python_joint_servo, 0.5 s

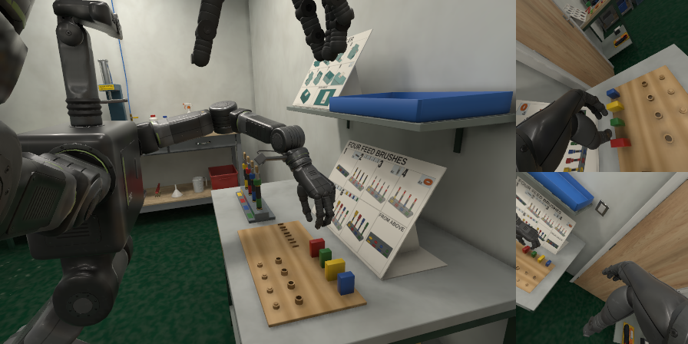R joints 153 72 -84 94 -82 115 -156, 325 -424 497, 0 0 -100, 100 -1 0, 96, tips 15 -12 123, 21 106 124, 4 106 125, -13 107 122, -28 104 102. L joints 104 14 -103 83 100 -43 -6, 518 -83 135, 7 2 -100, -31 95 0, 26, tips 15 -26 125, 23 -67 125, 6 -68 125, -10 -40 66, -22 -39 60. Torso joints 252. Base. Camera 255 -701 462, 19 94 -28, 97 -22 -7
right.servo_j([2.664, 1.255, -1.472, 1.635, -1.424, 2.014, -2.720])
right.gripper.move(0.096)
right.move_thumb(0.015, -0.012, 0.123)
right.move_index(0.021, 0.106, 0.124)
right.move_middle(0.004, 0.106, 0.125)
right.move_ring(-0.013, 0.107, 0.122)
right.move_little(-0.028, 0.104, 0.102)
left.servo_j([1.811, 0.251, -1.803, 1.457, 1.740, -0.750, -0.100])
left.gripper.move(0.026)
left.move_thumb(0.015, -0.026, 0.125)
left.move_index(0.023, -0.067, 0.125)
left.move_middle(0.006, -0.068, 0.125)
left.move_ring(-0.010, -0.040, 0.066)
left.move_little(-0.022, -0.039, 0.060)
torso.move(0.252)
base.move(0.000, 0.000, 0.000)

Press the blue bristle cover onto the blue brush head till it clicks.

right.servo_j([2.666, 1.252, -1.471, 1.635, -1.422, 2.015, -2.717])
left.servo_j([1.585, -0.145, -1.612, 0.866, 1.848, -0.914, -0.674])
